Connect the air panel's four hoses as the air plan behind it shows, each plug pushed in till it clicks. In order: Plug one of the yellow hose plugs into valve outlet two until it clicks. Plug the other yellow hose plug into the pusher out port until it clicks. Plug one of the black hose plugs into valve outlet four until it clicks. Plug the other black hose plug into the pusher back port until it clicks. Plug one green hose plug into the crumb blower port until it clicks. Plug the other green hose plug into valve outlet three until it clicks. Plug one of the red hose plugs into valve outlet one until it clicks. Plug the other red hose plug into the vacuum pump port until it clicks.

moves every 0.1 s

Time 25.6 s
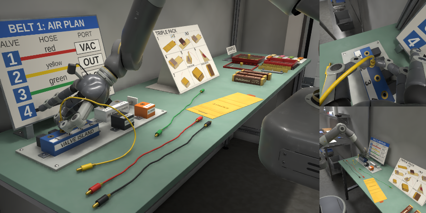C519 R431584446434565462450499586007t500483656i530608670m500513658r470607670e518462427

R501514501i500497502r500492505
R501514501i500496503r500492505
Rr500493503
Ri500499500
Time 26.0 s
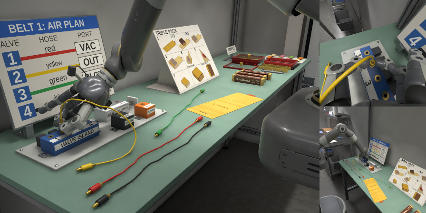C519 R431585446434565462450499586006t500483656i530605672m500513658r470598675e518463427

Ri500502498r500497501
Rr500498501
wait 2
R501508502
R501505502
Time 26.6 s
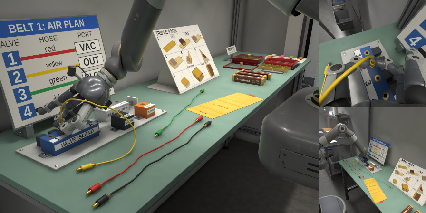C519 R431585446434565462450499586006t500483656i530601674m500513658r470595676e518463427

R501502502
R500500501
R500499501
R500498501
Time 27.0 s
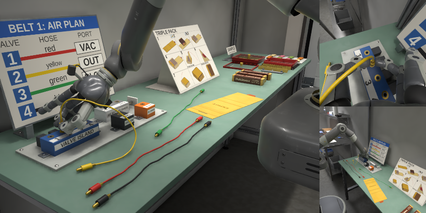C519 R431584446434565462450500586007t500483657i530601674m500513659r470595676e518462427

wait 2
R500499501t500512494i500504498m500481489
R500500501t500502499i500501500m500496499
Rt500499500m500501500
Rt500498500m500502500
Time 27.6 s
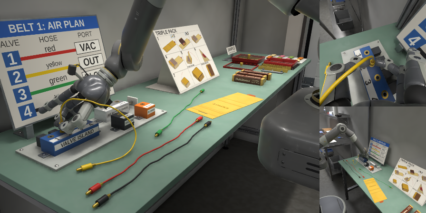C519 R431584447434565462450499586009t500482657i530602674m500514660r470595676e519462427

Rt500497499m500503499
Rt500495500i500505497m500506500r500505497
Rt500494500i500509495m500506500r500516491
Ri500513491r500517491
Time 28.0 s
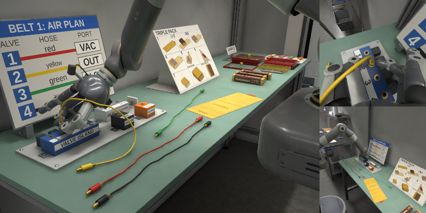C519 R431584447434565462450499586019t500477657i530604673m500519660r470600673e518463427

R501499500t500499501i500517488r500516490
R506493503i500512491r500514490
R511485506500501500500i500511491r500512491
R515479508500503499500i500507494r500509493
